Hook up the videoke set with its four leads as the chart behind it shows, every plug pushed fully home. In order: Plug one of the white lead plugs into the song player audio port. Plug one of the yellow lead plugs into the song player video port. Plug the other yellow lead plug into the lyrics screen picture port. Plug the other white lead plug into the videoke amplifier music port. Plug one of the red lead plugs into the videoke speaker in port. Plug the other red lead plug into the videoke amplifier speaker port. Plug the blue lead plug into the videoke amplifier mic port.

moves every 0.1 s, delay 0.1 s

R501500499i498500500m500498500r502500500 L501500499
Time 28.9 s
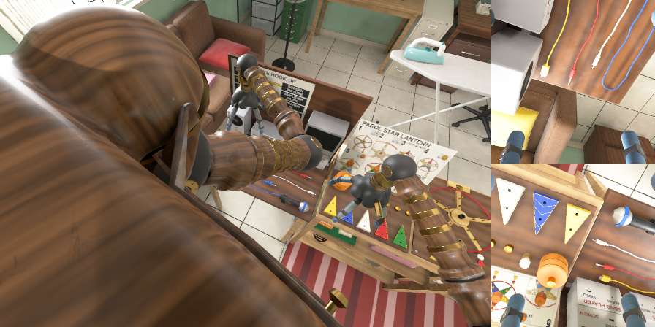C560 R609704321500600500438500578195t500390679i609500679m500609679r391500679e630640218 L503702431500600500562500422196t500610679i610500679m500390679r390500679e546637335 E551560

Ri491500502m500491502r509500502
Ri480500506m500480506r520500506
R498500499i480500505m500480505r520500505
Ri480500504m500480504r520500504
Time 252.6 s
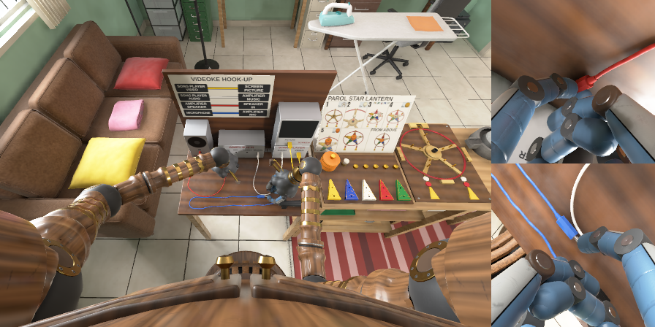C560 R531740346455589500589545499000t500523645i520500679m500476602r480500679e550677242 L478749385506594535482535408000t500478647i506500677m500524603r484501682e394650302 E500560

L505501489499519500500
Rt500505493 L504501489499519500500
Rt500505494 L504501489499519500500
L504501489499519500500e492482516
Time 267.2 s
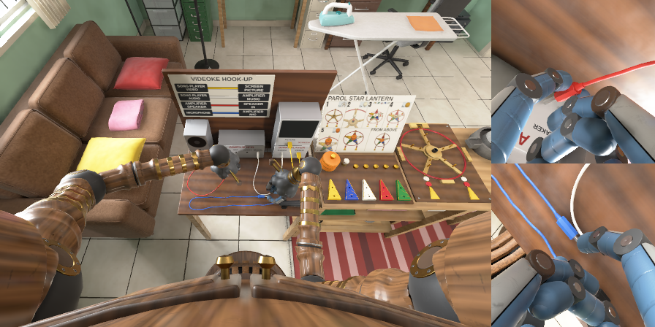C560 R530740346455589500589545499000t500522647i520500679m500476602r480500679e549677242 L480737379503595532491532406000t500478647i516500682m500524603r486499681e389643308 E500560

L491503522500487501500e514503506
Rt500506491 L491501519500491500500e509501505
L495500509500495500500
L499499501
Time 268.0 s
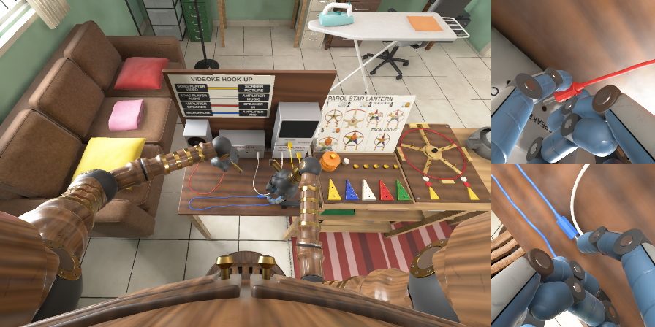C560 R530740346455589500589545499000t500522646i520500679m500476602r480500679e549677242 L476738387497595531505531405000t500478647i516500682m500524603r486499681e394644310 E500560

Rt500506491 L494499504
Rt500506490 L496499504
Rt500506491 L499499504
L501499505
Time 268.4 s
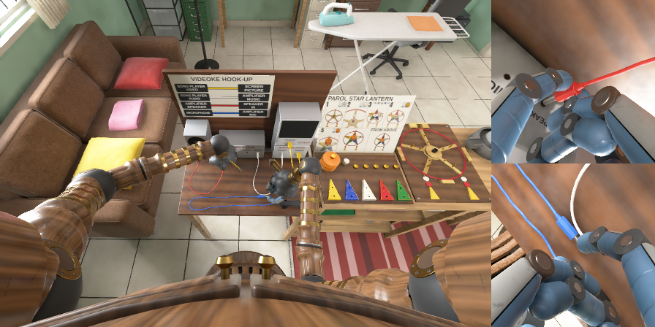C560 R530740346455589500589545499000t500523644i520500679m500476602r480500679e549677242 L474738389497595531505531405000t500478647i516500682m500524603r486499681e393643311 E500560

L501499505
Rt500505493 L500499506501500500500
Rt500505494 L500499508
L500499508
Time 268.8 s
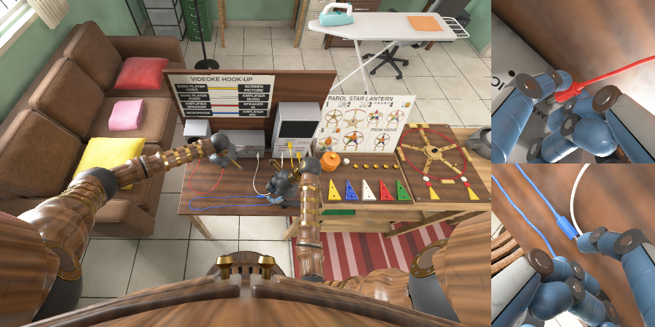C560 R530740346455589500589545499000t500522645i520500679m500475602r480500679e549677242 L475738392497595532505532405000t500478647i516501682m500524603r486501681e394643312 E500560

Rt500506494 L500498507
hold
Rt500506493
Rt500506491
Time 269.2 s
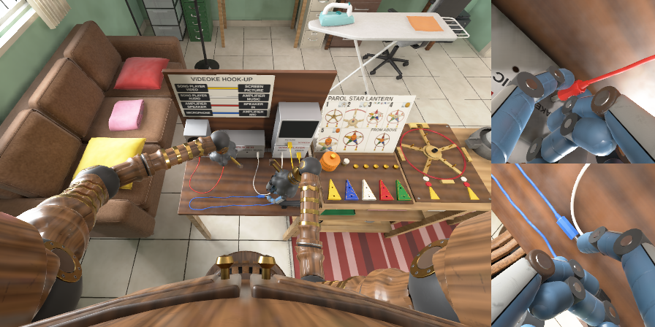C560 R530740346455589500589545499000t500522646i520500679m500476602r480500679e549677242 L474738394497595532505532405000t500478647i516504682m500524603r487501681e395642313 E500560

Rt500506490
L500499501
Rt500505492 L500500501503500500500
L500501500505500500500
Rt500505494 L500501499505500500500e498501498
L500501499504500501500e499500499
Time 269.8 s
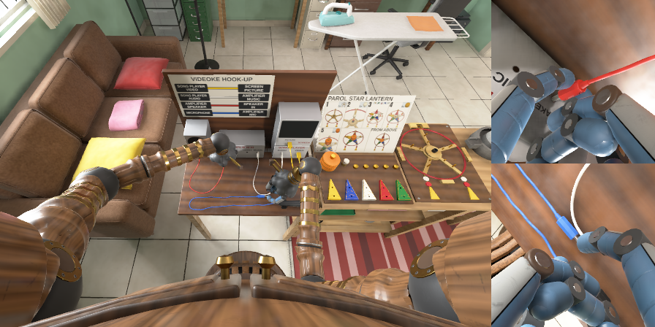C560 R530740346455589500589545499000t500523644i520500679m500475602r480500679e549677242 L474738394498593536505536407000t500478647i516504682m500524603r487502681e394643311 E500560

Rt500505494 L500500500
Rt500506494 L500499500501500500500
Rt500506494
Rt500506491
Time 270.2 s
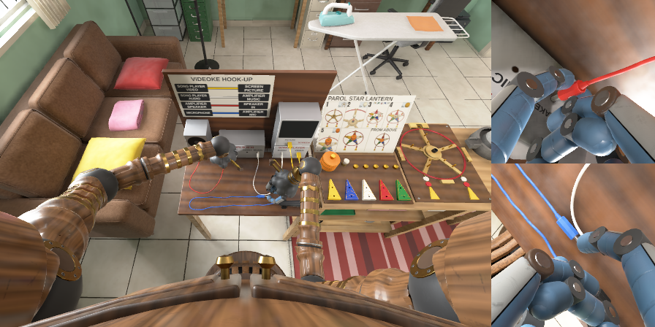C560 R530740346455589500589545499000t500522646i520500679m500476602r480500679e549677242 L474739394497593538505538408000t500478647i516504682m500524603r487501681e394643311 E500560

Lt500494491i508494501r496500500
Lt500494492i508491501r494500501
Li508488501r492500501
Rt500505493 Lt500494493i508495500r494500501
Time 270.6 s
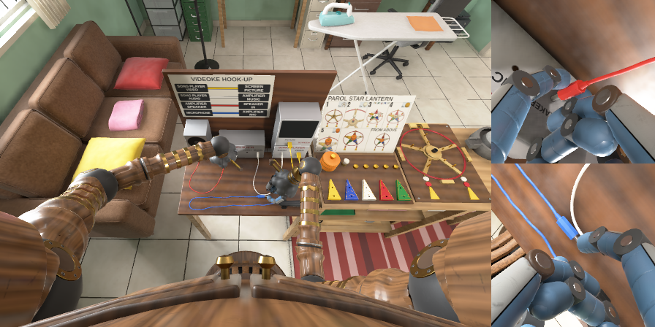C560 R530740346455589500589545499000t500523644i520500679m500476602r480500679e549677242 L474739394497592538505538408000t500478647i520499682m500524602r485501681e394643311 E500560

Li502503499r499499499
Rt500505494 Lt500494490i498507497r501499498
Rt500505494 Li495506497r501499498
Rt500506494 Lm500501507
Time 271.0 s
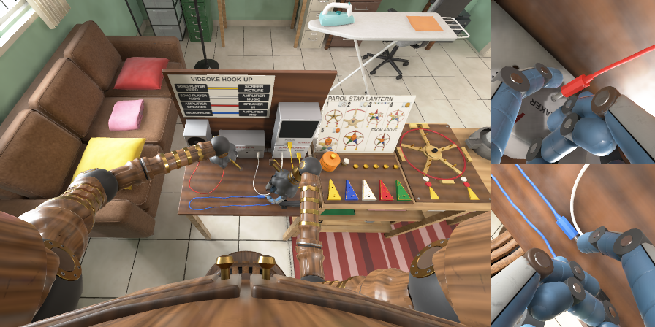C560 R530740346455589500589545499000t500522646i520500679m500475602r480500679e549677242 L474739394497592538505538408000t500478645i523498681m500524603r481501680e394643311 E500560

Rt500506494 Lt500494491i497501499
Rt500506491
Lt500494492
Lt500494493
hold
L500500498t500495494
Rt500505493 L501501495500501500500t500495494
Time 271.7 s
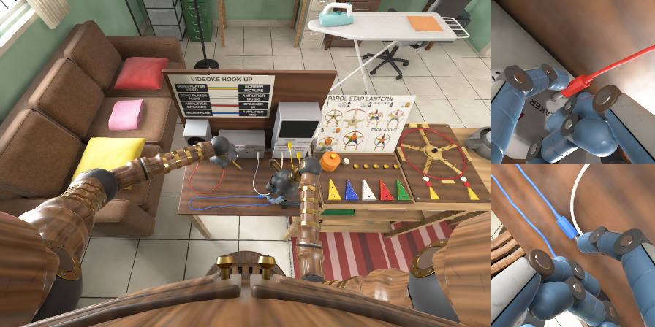C560 R530740346455589500589545499000t500523644i520500679m500476602r480500679e549677242 L474739394497592538505538408000t500478646i520500679m500524602r481500679e394643311 E500560

Rt500505494 L501502491500503500500
Rt500505494 L501502490500503499500t500494493
Rt500505494 L501502491500503499500t500494491
Rt500506494 L501503490499503500500t500494490
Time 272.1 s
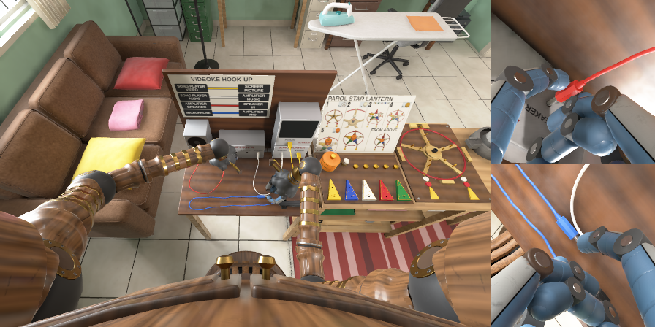C560 R530740346455589500589545499000t500522646i520500679m500475602r480500679e549677242 L475740391499592538502538408000t500478646i520500679m500524603r481500679e392644308 E500560

Rt500506491 L501502491499502500500
Lt500494492
L500500498
Lt500494494
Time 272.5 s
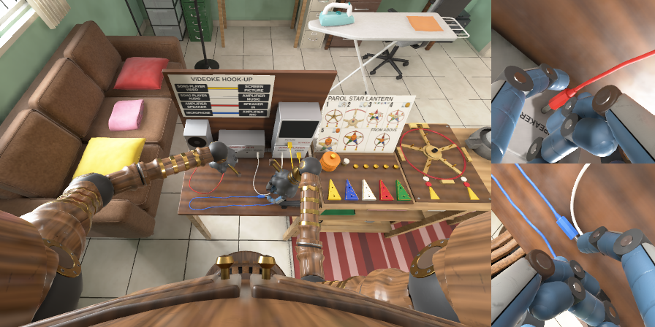C560 R530740346455589500589545499000t500523645i520500679m500476602r480500679e549677242 L475741388500593537499537407000t500477644i520500679m500524602r481500679e391644308 E500560

Rt500505493
Lt500495494
Rt500505494
Rt500505494 L500499500t500494493
Rt500506495 Lt500494491
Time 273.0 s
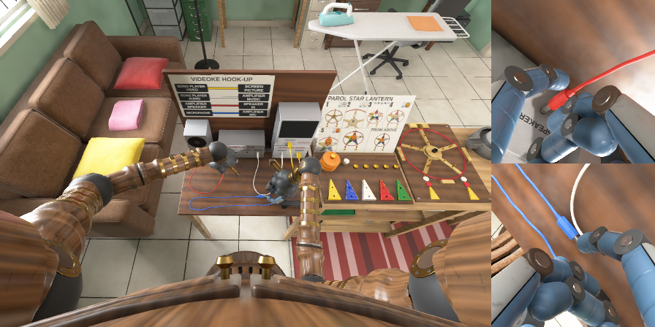C560 R530740346455589500589545499000t500522645i520500679m500475601r480500679e549677242 L475741388500593537499537407000t500478646i520500679m500524603r481500679e391644308 E500560

Rt500506494 Lt500494490
Rt500506491 L500499499
Lt500494492
Li495500500r504500500
Lt500494493i492500499r508500499
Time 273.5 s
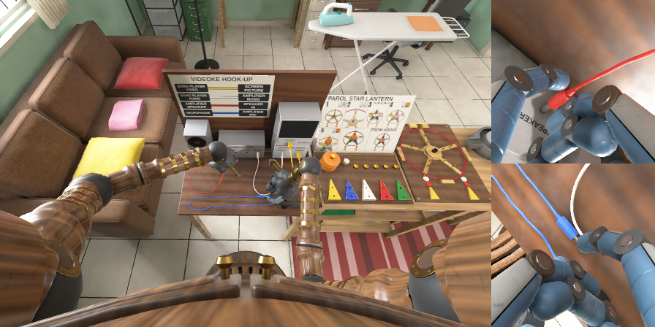C560 R530740346455589500589545499000t500523644i520500679m500476602r480500679e549677242 L474741388500593537499537407000t500477645i520500679m500524602r481500679e391644307 E500560

Rt500505493 Lt500495494i492500499r508500499
Li491500498r509500498
Rt500505494 Lt500494494i491500498r511499496
Rt500505494 Li491500497r512499495
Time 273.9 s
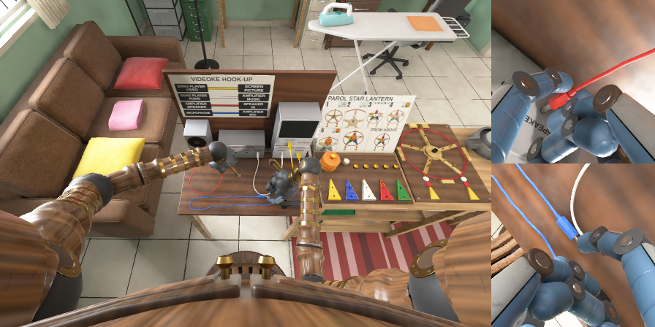C560 R530740346455589500589545499000t500523645i520500679m500475601r480500679e549677242 L474741388500593537499537407000t500478646i513501680m500524603r487501680e391644307 E500560

Rt500506494 Lt500494490i489499496r514497493
Rt500506494 Lt500494491i491499496r509498495
Rt500506491 Lt500494490i494498496r504498497
Li497499497r500499499
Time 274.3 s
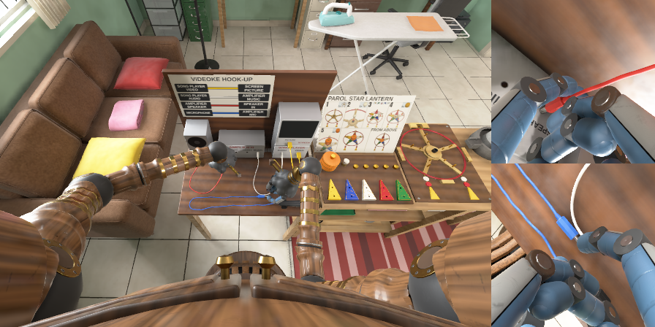C560 R530740346455589500589545499000t500522646i520500679m500476602r480500679e549677242 L474741388500593537499537407000t500477645i508501679m500524603r495500677e391644307 E500560

Lt500495492i499499498r499500500
Lt500495493r499500500
Lt500495494
Rt500505493 Lt500494495i498500499
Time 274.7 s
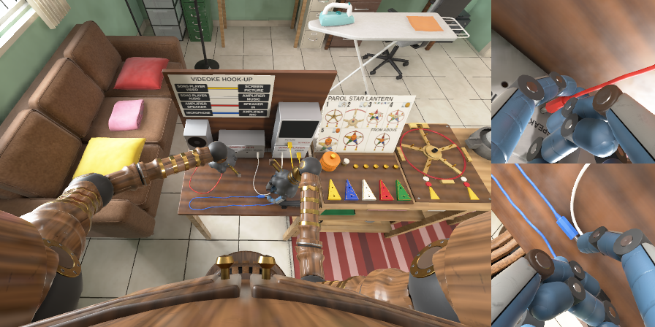C560 R530740346455589500589545499000t500523644i520500679m500476602r480500679e549677242 L474741388500593537499537407000t500478645i509500678m500525602r492500678e391644308 E500560

Rt500505494 Lt500494494i505500501r494500501
Rt500505494 Lt500494491i506500501
Rt500505494 Lr494500501
hold
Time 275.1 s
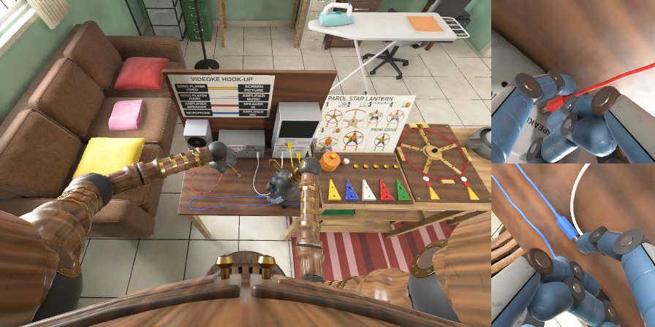C560 R530740346455589500589545499000t500522646i520500679m500475602r480500679e549677242 L474741388500593537499537407000t500477645i513501679m500524603r487500678e391644307 E500560

Rt500506491
hold
Lt500494494
hold
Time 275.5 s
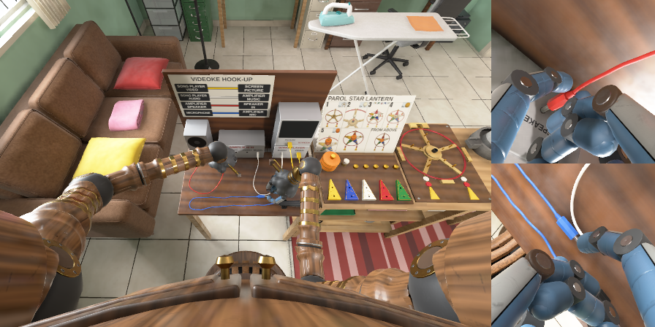C560 R530740346455589500589545499000t500523644i520500679m500476602r480500679e549677242 L474741388500593537499537407000t500477644i515501679m500524602r485500679e391644307 E500560

Lt500495494
Rt500505493
Rt500505494 Lt500494490
Rt500505494
Rt500505495
hold
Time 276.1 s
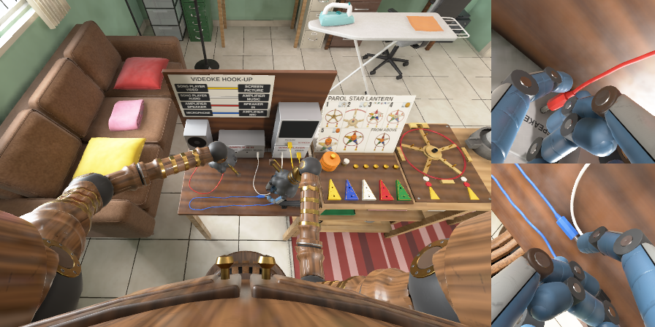C560 R530740346455589500589545499000t500522646i520500679m500475602r480500679e549677242 L474741388500593537499537407000t500477644i515501679m500524602r485500679e391644307 E500560

Rt500506491 L501497499t500494493
L501495500t500494494
hold
L500498500t500495494
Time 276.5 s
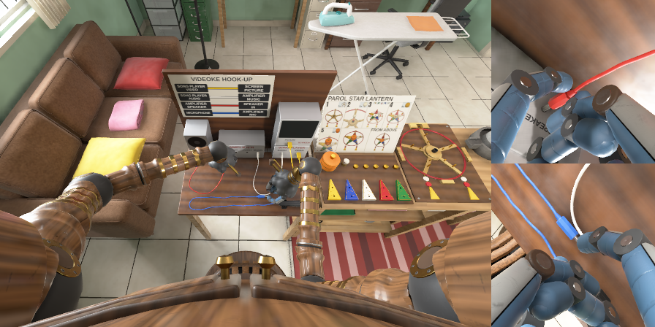C560 R530740346455589500589545499000t500523644i520500679m500476602r480500679e549677242 L475740389500593537499537407000t500478646i515501679m500524602r485500679e391644308 E500560

hold
Rt500505493 Lt500494490
Rt500505494 Li499499499
Rt500505495 Lr501499500
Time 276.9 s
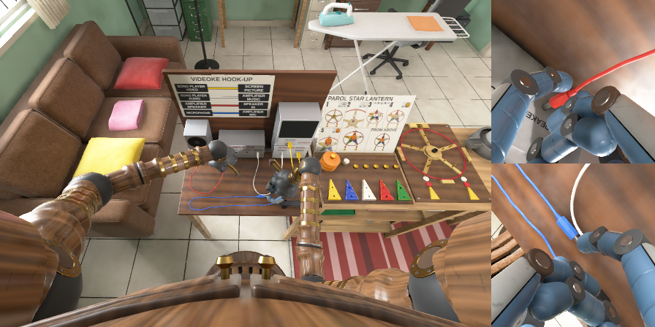C560 R530740346455589500589545499000t500523645i520500679m500475601r480500679e549677242 L474740389500593537499537407000t500477645i515501679m500524603r485500679e391644308 E500560

hold
Lt500494493
Rt500506491
Lt500495494
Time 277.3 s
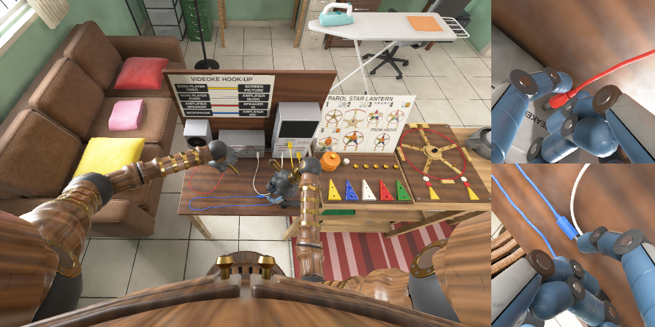C560 R530740346455589500589545499000t500522646i520500679m500476602r480500679e549677242 L474740389500593537499537407000t500477645i515500679m500524602r485500679e391644308 E500560

L501499499t500495494i499500500r500501499
hold
Lt500494491i499500501r499501499
Rt500505493 Lt500494490
Rt500505494 Lt500494491i500501500
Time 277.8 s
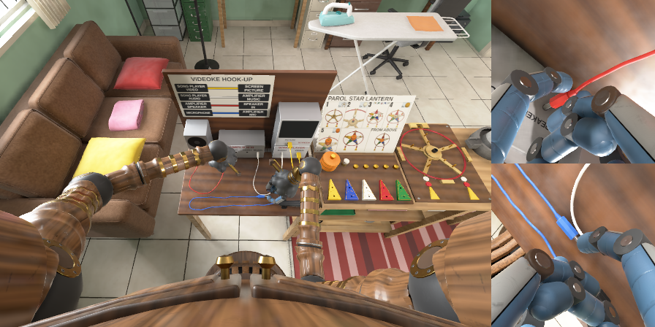C560 R530740346455589500589545499000t500523645i520500679m500475602r480500679e549677242 L475740389500593537499537407000t500478645i515500680m500524603r485501678e391644308 E500560

Rt500505494 Li500500499r500499500
Lr501499501
Lt500494494
Rt500506491
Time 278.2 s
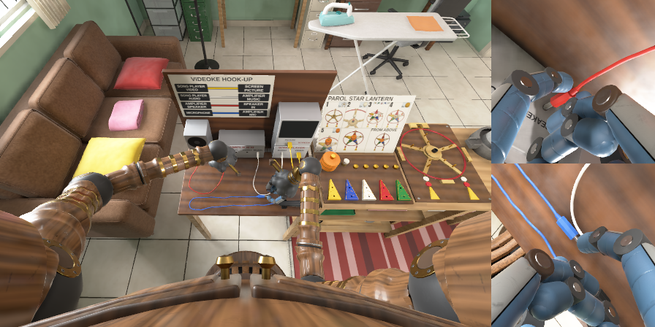C560 R530740346455589500589545499000t500522646i520500679m500476602r480500679e549677242 L475740389500593537499537407000t500477645i515500679m500525602r484501679e391644308 E500560

Rt500506491 Lt500495494
Li492500498r507499498
Lt500494490r508499498
Li491499498r508498499
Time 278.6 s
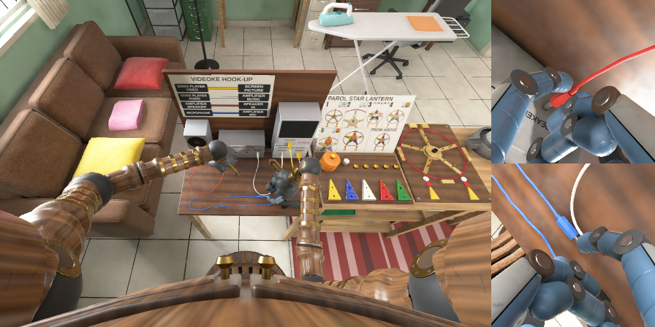C560 R530740346455589500589545499000t500523644i520500679m500476602r480500679e549677242 L475740389500593537499537407000t500478646i514500679m500524603r485501679e391644308 E500560

Rt500505493 Li490498497r508498498
Rt500505494 Li488497495r510498497
Lt500494493i485496493r514498494
Rt500505495 Lt500494494i484495490r517498490
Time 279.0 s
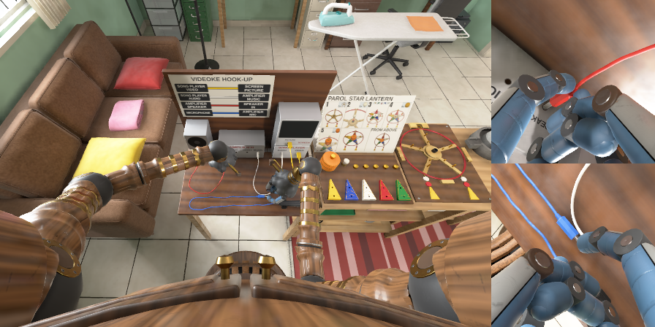C560 R530740346455589500589545499000t500523645i520500679m500475601r480500679e549677242 L475739389500593537499537407000t500477644i511501680m500524602r487500681e391644308 E500560

Li486494491r516496491
hold
Rt500506491
Rt500506490
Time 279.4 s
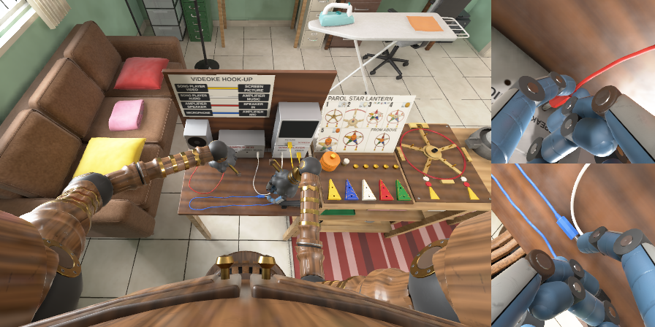C560 R530740346455589500589545499000t500522646i520500679m500476602r480500679e549677242 L475740388500593537499537407000t500478646i510500679m500524603r489500680e391644308 E500560

Rt500506491
hold
hold
Rt500505493 L499498502
Rt500505494 L499496503
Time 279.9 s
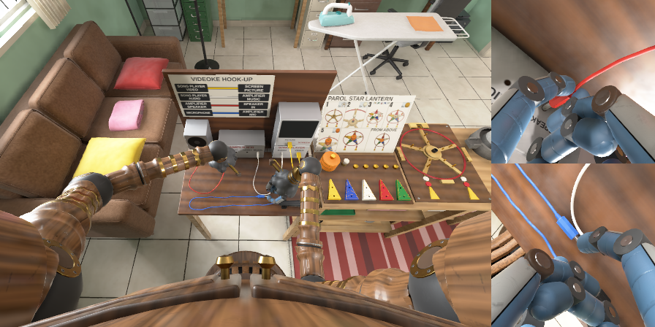C560 R530740346455589500589545499000t500523645i520500679m500475602r480500679e549677242 L475740388500593537499537407000t500477646i510499679m500524602r489500680e391644308 E500560

Rt500505494 L500496503
Rt500505494 L500496503
hold
Rt500506491
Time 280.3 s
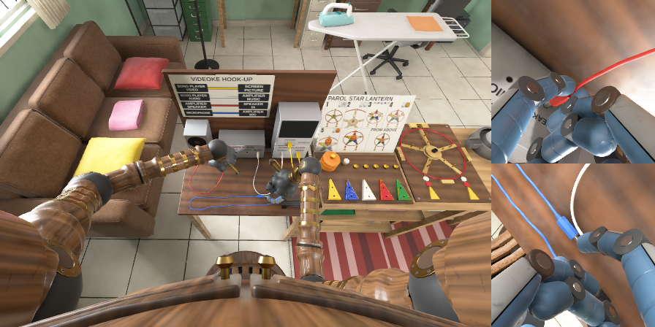C560 R530740346455589500589545499000t500522645i520500679m500476602r480500679e549677242 L475738389500593537499537407000t500477646i510499679m500524603r489500680e391644308 E500560

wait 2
L500497505
L500495508e501495507
Rt500505493 L499496510e502494508
Rt500505494 L500498510e503496507
